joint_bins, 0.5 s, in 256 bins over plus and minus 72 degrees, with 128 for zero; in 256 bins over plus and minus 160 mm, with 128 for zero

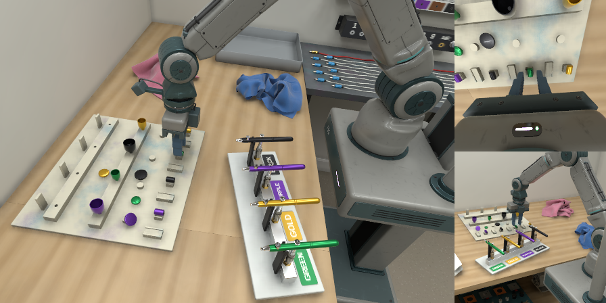R joints -10 37 8 97 -6 46 21, 578 153 846, 1 1 -100, 1 -100 -1, 27. Torso joints 453. Base. Camera 441 654 1341, 3 -72 -70, -99 -13 9

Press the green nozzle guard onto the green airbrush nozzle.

128 130 128 128 128 126 128 62 128 128 128 128
